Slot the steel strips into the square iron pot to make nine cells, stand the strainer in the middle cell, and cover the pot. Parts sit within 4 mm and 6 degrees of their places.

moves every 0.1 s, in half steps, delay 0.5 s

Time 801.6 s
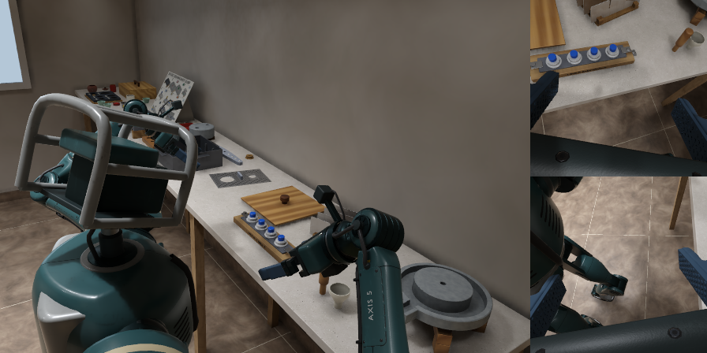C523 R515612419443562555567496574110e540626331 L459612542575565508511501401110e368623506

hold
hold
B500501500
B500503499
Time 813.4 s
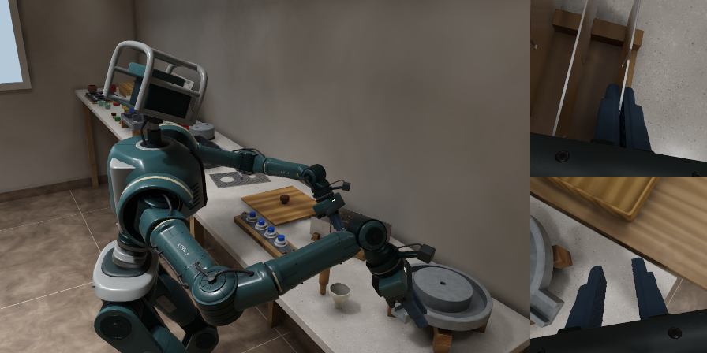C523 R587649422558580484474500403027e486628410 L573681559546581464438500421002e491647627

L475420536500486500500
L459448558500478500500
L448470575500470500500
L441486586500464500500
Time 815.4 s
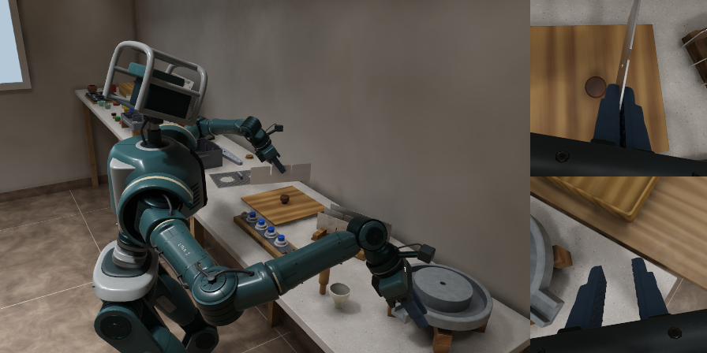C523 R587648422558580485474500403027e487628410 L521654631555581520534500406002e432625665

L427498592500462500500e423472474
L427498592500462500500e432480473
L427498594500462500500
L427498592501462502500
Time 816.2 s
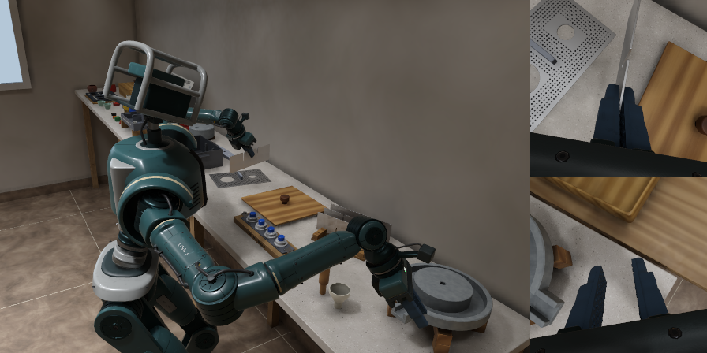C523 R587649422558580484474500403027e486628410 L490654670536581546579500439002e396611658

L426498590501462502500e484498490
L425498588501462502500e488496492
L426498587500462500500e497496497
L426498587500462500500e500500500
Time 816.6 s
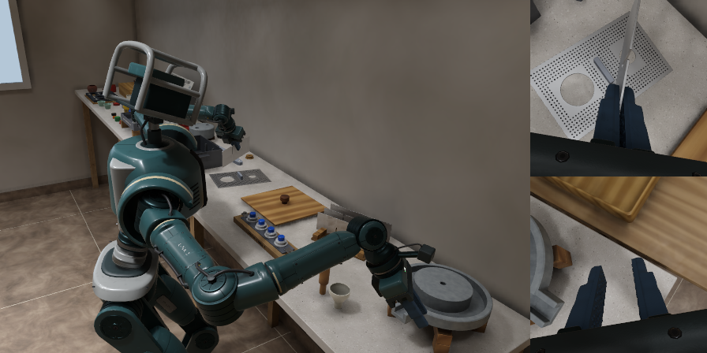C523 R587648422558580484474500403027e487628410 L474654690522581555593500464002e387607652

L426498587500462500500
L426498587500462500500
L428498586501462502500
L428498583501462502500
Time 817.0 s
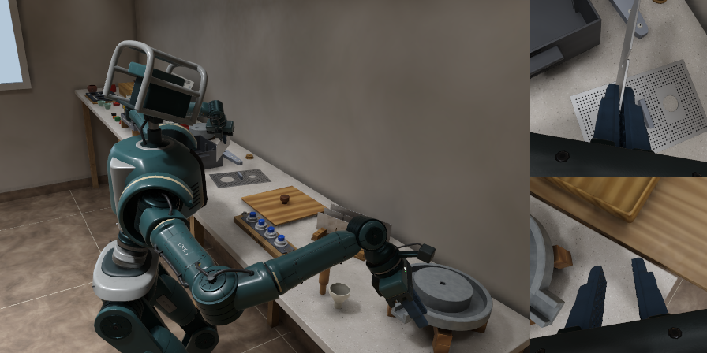C523 R587648422558580485474500403027e486628410 L458654709505581558600500491002e385606650

L428498583503462500500
L431500581502464499500
L436506574500468500500e541522526
L449510561501474502500
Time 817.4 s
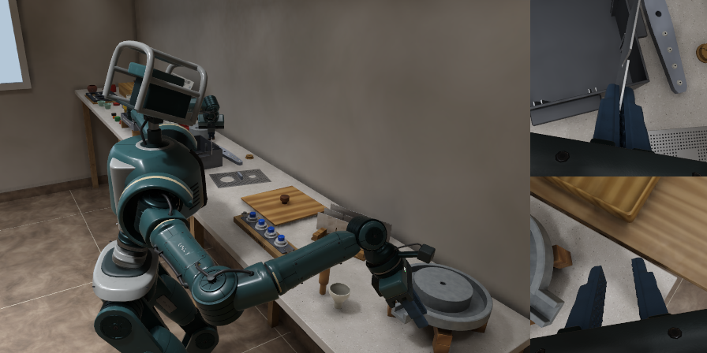C523 R587648422558580484474500403027e486628410 L442654728488581557598500520002e388606652

L462512546501480502500
L482508525501488502500
hold
hold
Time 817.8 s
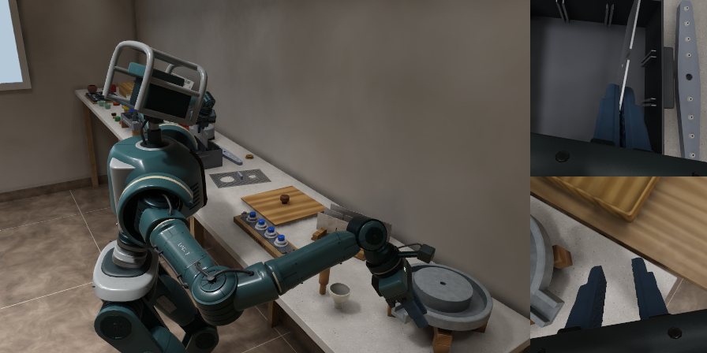C523 R587648422558580485474500403027e486628410 L426655745474581552589500545002e395609657

hold
hold
L500498500
L500504500
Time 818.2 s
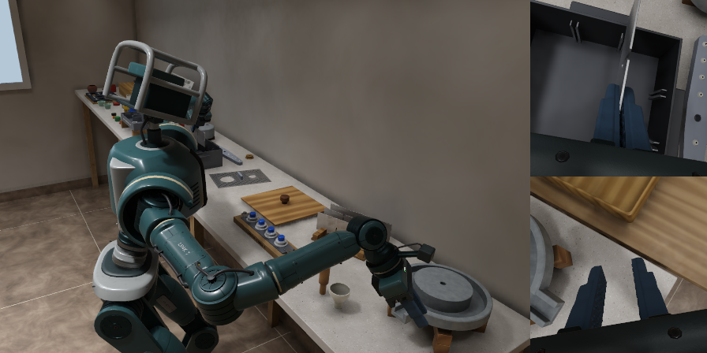C523 R587648422558580484474500403027e486628410 L421657751468581549584500554002e401612660

L500514497
L503526497500502500500
L503534497
L502538499
L502544499
L500548500
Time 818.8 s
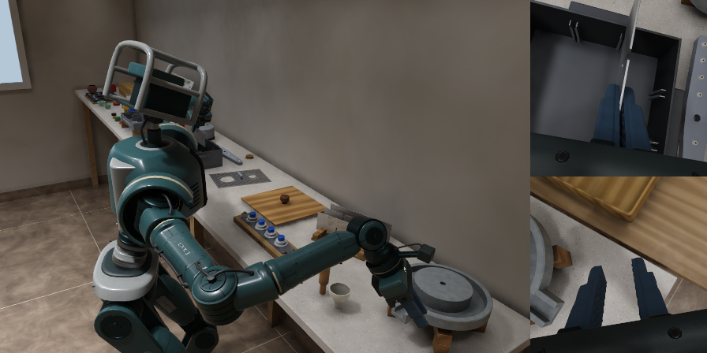C523 R587648422558580484474500403027e486628410 L421657751468581550584500554002e400612660

L502554499
L499554498
L499550498
L499540498
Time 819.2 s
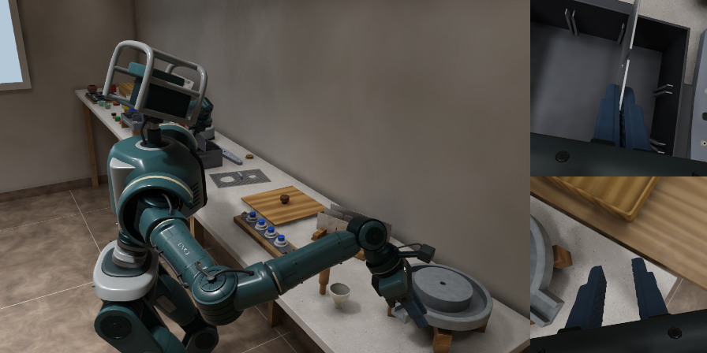C523 R587648422558580484474500403027e486628410 L422665751468581550585500553002e401612660

L502528499
L502516499
hold
hold
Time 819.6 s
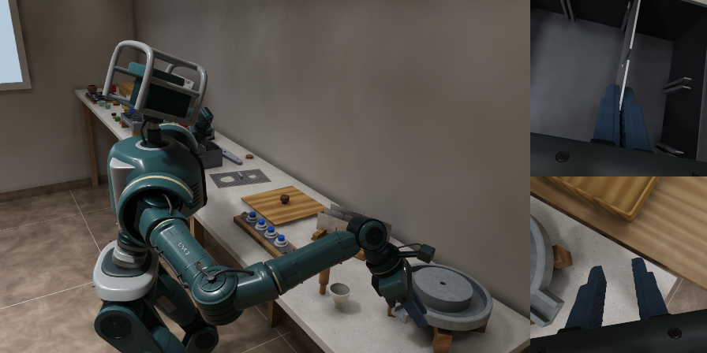C523 R587648422558580484474500403027e486628410 L421677751468581550585500553002e403614661

hold
L500502500500500500525
hold
L500500500
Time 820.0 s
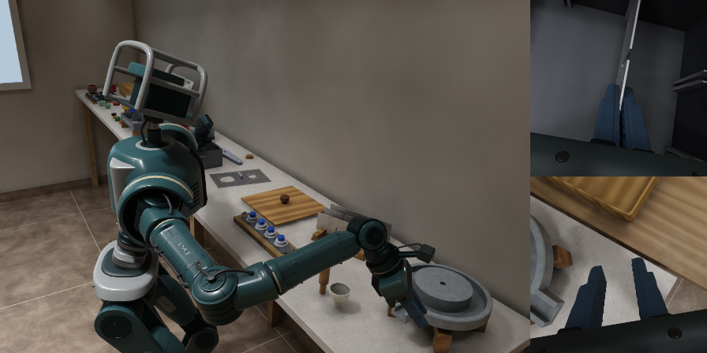C523 R587649422558580484474500403027e486628410 L422682751468581550585500553002e404615661

hold
hold
hold
hold
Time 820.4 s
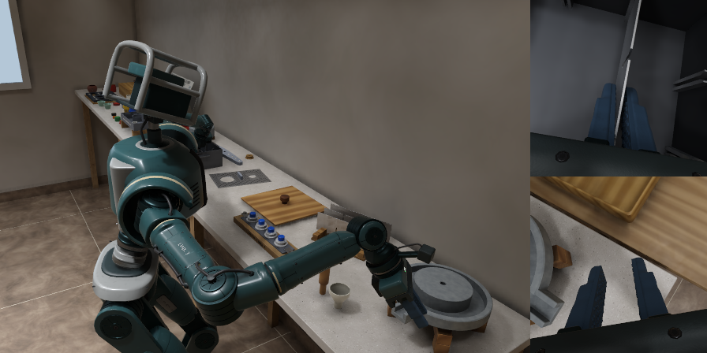C523 R587649422558580484474500403027e486628410 L422683751468581550585500553017e404615661

hold
L500496500
L500486500
L502468499e485502494
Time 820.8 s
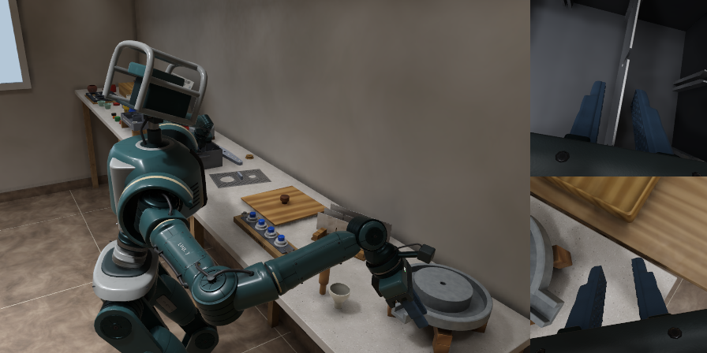C523 R587649422558580484474500403027e486628410 L422683751468581550585500553027e404615661

L505448496500502500500e481496492
L516434485500508500500
L529432472500514500500
L546444455500522500500
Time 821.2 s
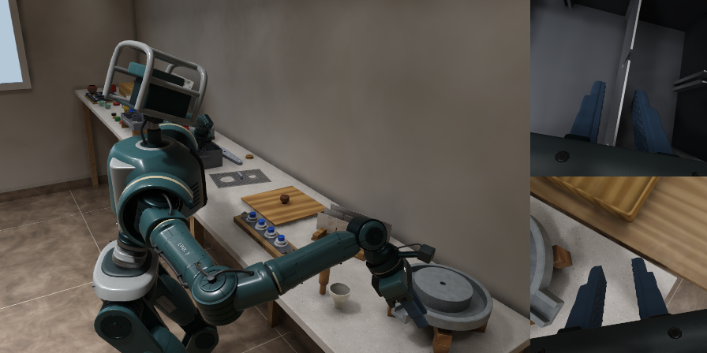C523 R587648422558580484474500403027e486628410 L422681751468581550585500553027e404614661

L561466441500530500500
L573482431500534500500
L578494425500536500500e472492484
L581502422498538501500e477500488
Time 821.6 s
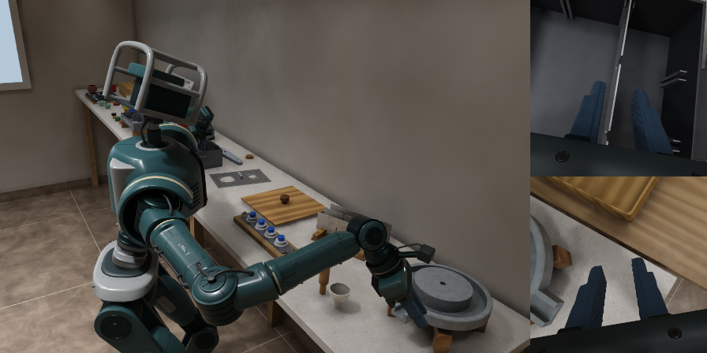C523 R587649422558580484474500403027e487628410 L425669748471581552587500549027e398612659

L580502423500538500500
L580502421500538500500
L580500421499538498500
L580502421497538500500
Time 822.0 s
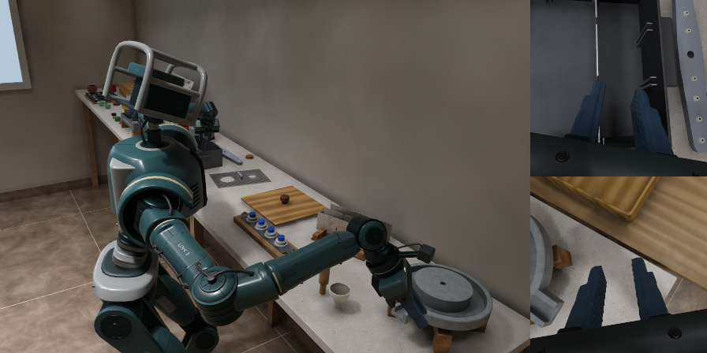C523 R587648422558580484474500403027e486628410 L440663734484580557597500526027e391608655

L580502421498538501500
L580502421500536500500
L580502421499536498500
L580500421499538498500e521514514
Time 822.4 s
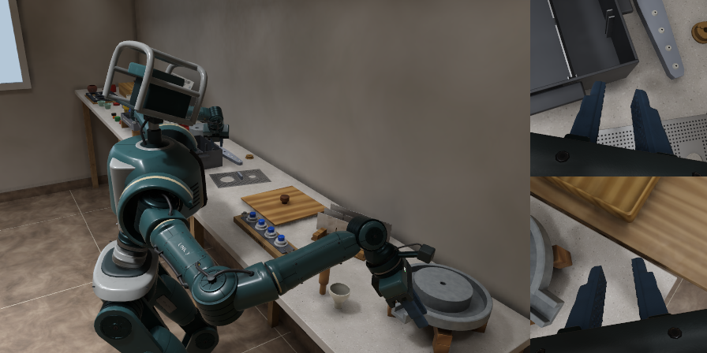C523 R587649422558580484474500403027e486628410 L457664717501580560600500498027e389607653

L580500421500538500500e527518517
L579500419500538500500e533518519
L580502418500538500500e540520522
L579502419500538500500
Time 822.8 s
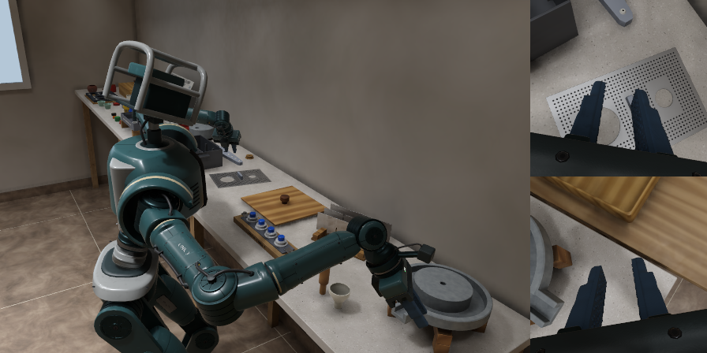C523 R587649422558580484474500403027e487628410 L474664700517581557596500471027e392608655

L577500417500538500500
L577500417499536498500
L579500416499536498500
L577500417500538500500
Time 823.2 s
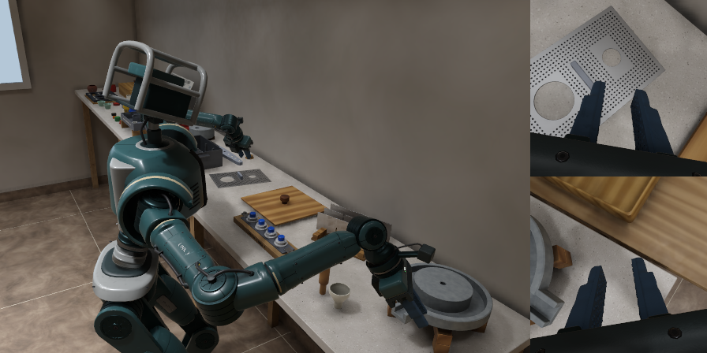C523 R587648422558580484474500403027e486628410 L491664682532580550584501445027e399612659

L577500417500538500500
L577500417500538500500
L576502416500538500500
L575500414499538498500
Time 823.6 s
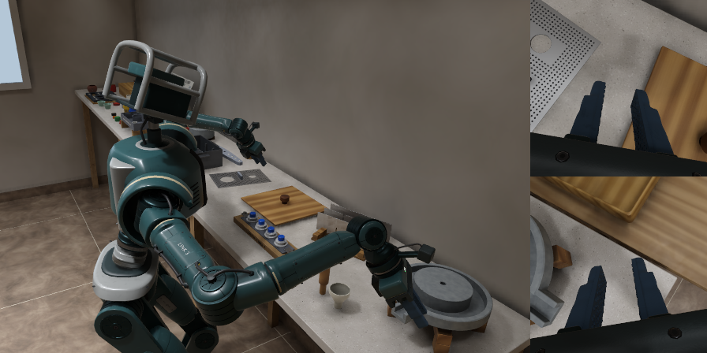C523 R587649422558580484474500403027e486628410 L508664665545580539566500425027e411617664

L575500417499536498500
L575500417500536500500
L575500414500538500500
L575498414499538498500e582518478
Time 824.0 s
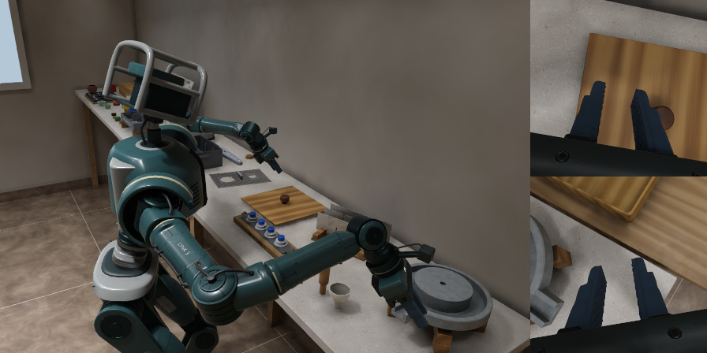C523 R587648422558580484474500403027e486628410 L525664647553581525542501409027e428624666

L573498416499538498500
R500500500 L575500414500538500500
L573502416500538500500
L572500417499538498500
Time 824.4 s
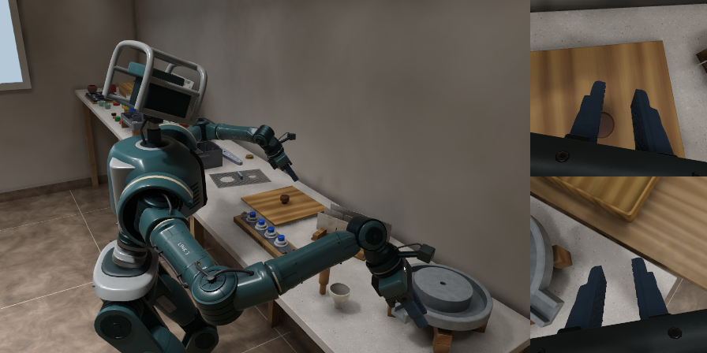C523 R587648422558580484474500403027e486628410 L541664629558581510515501401027e446631663

L571500415499538498500
L571500415500536500500
L571500415500536500500
L569502419499536498500
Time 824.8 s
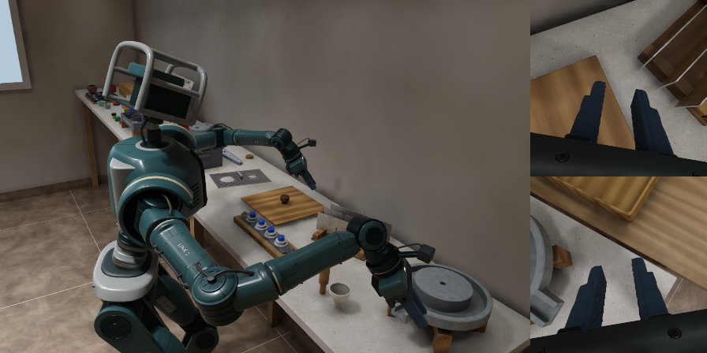C523 R587649422558580484474500403027e487628410 L557664611558581493487500401027e464634656

L566506422499536498500
L557510434500530497500
L544514447502524499500
L528512467500516500500
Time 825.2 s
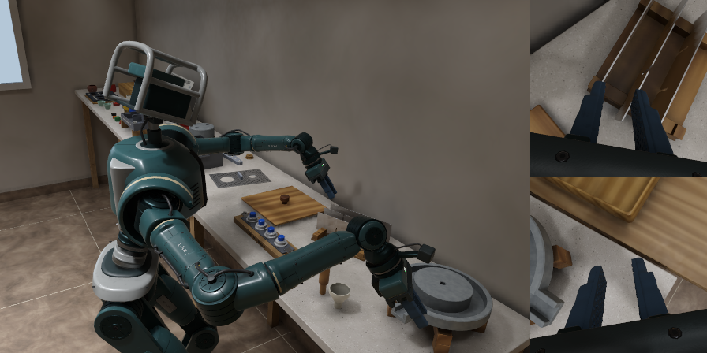C523 R587649422558580484474500403027e487628410 L572664593554581477460500408027e481636644

L512506486
L503502497
hold
hold
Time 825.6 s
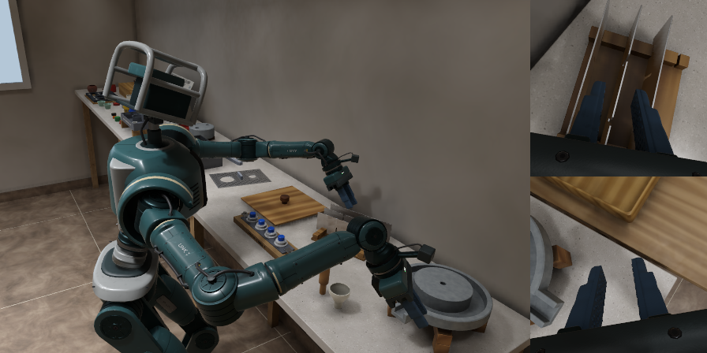C523 R587649422558580484474500403027e487628410 L585666578547581465440500420027e493636629

L501520502
L500540503502500499500
L498554501
L500554500
L500546500
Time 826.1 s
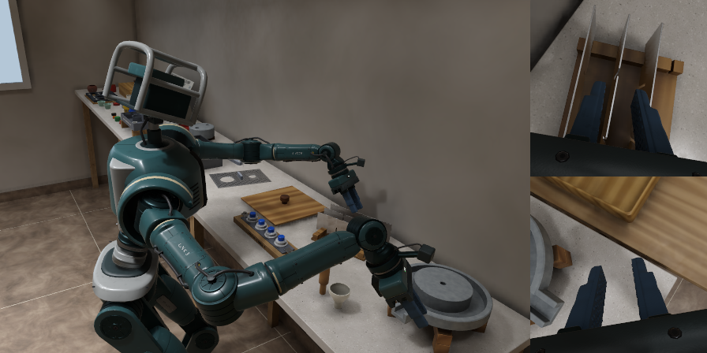C523 R587649422558580484474500403027e487628410 L586667576546581463438500422027e494636627

L500534500
L500516500
L500504500
hold
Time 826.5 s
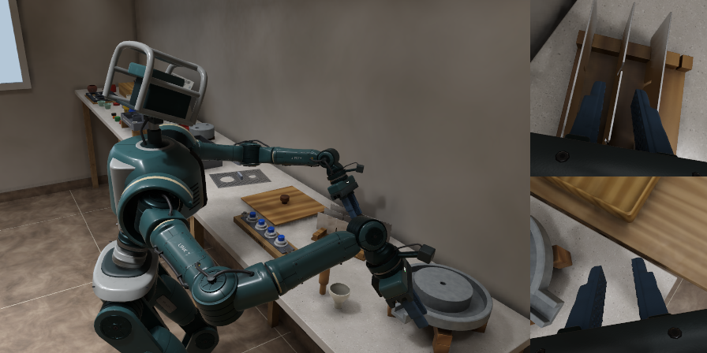C523 R587649422558580484474500403027e487628410 L586676576546581464438500422027e493641627

hold
L500500500501500502473
hold
hold
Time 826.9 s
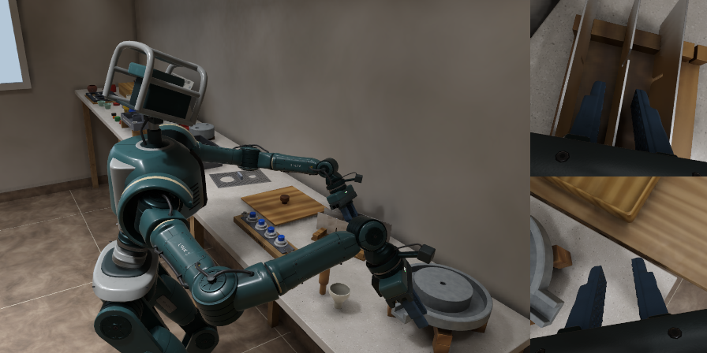C523 R587649422558580484474500403027e486628410 L586681576546581464438500422027e493643627

hold
hold
hold
L500486500
L500462500
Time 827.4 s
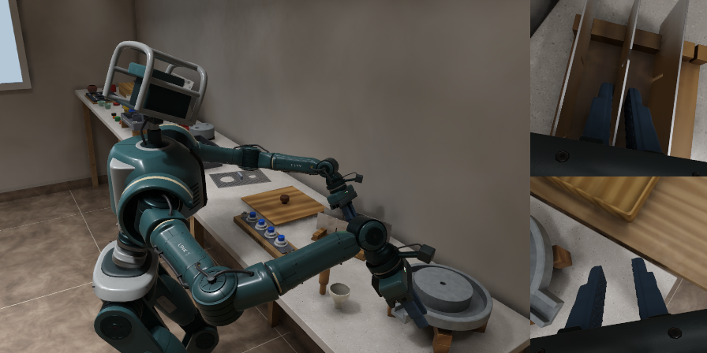C523 R587649422558580484474500403027e487628410 L586681576546581464438500422005e493642626

L500430500499498498500
L497408503
L489404512500496500500
L478414523500490500500
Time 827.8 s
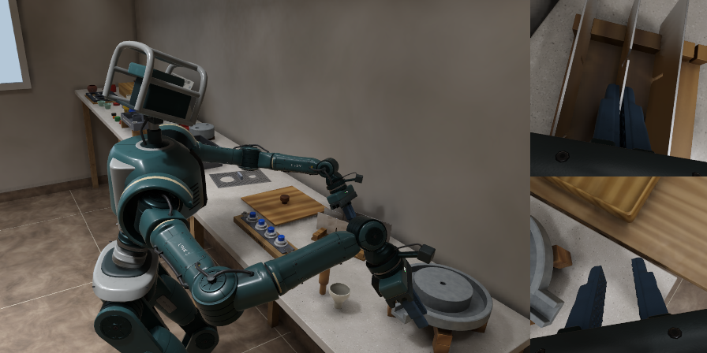C523 R587649422558580484474500403027e486628410 L586681576546581464438500422002e493642626

L460436540500482500500
L444458558500472500500
L430480569500468500500
L423492577500464500500
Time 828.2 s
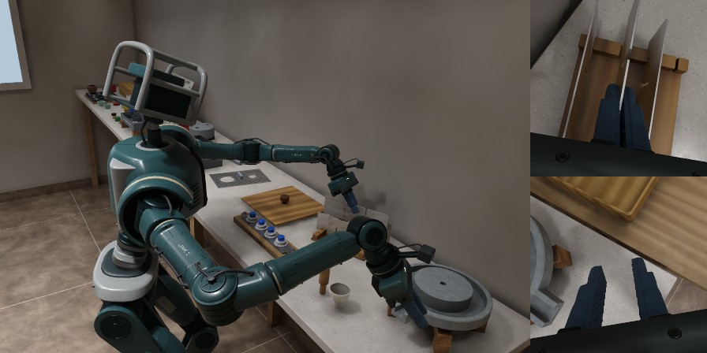C523 R587649422558580484474500403027e487628410 L585664577547581465439501420002e493634628

L420498579498462501500
L419502581498462501500
L419502581500464500500
L419500581500464500500
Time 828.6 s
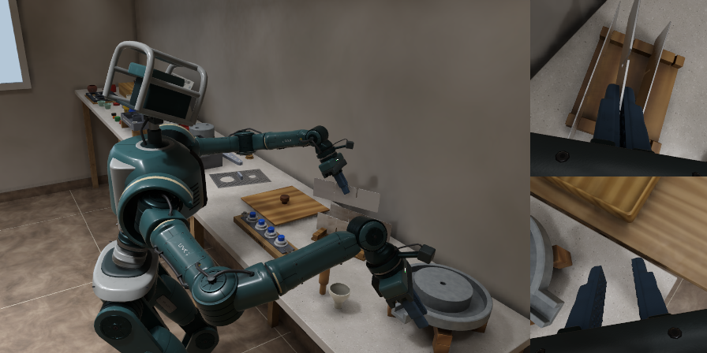C523 R587649422558580485474500403027e487628410 L574654588553581475455501411002e484631641

L417500582500462500500
L419500581500462503500e416480536
Re500494500 L419502581500462503500e413478532
L416502580500462500500
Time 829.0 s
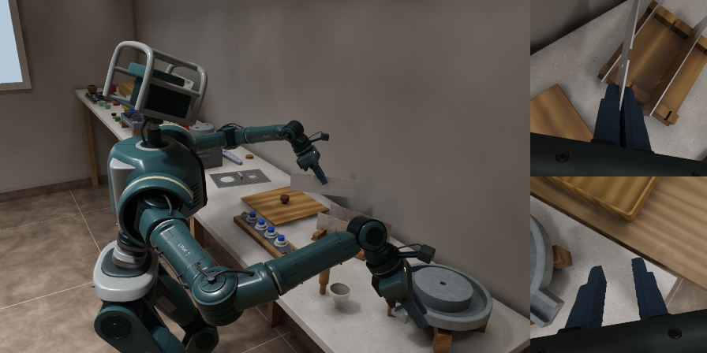C523 R587649422558580485474500403027e486628410 L557654605558581490481501402002e467631654

L414500582500462500500
L416500580500462500500
L417498582501462502500
L416500580501462502500
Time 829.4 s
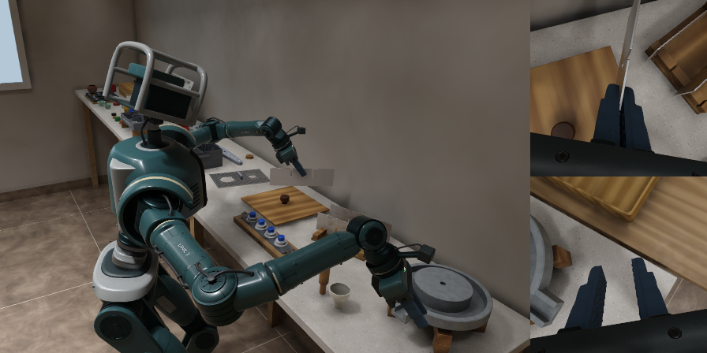C523 R587649422558580484474500403027e487628410 L539654623558581506510500400002e449628663

L414500582500462500500
L414500582500462500500
L414498579500462500500
L414498579500462500500e412480473
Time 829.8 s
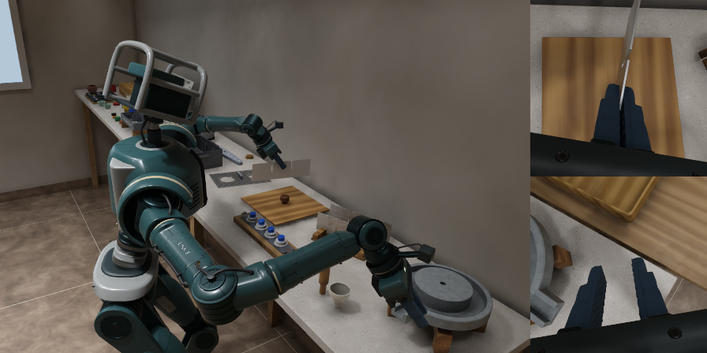C523 R587649422558580485474500403027e486627410 L521654640555581522537500407002e427623666

L414498579500462500500e424482469
L414498579500462500500e427484466
L412498578501462502500e433482464
L412498578501462502500e441488465
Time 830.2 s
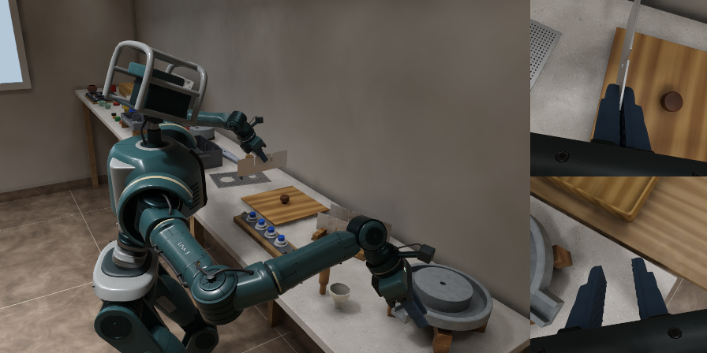C523 R587649422558580485474500403027e486627410 L503654657547580537562500421002e407616662

L413498577500462500500
L413498577500462500500
L410498577500462500500
L412498576500462500500
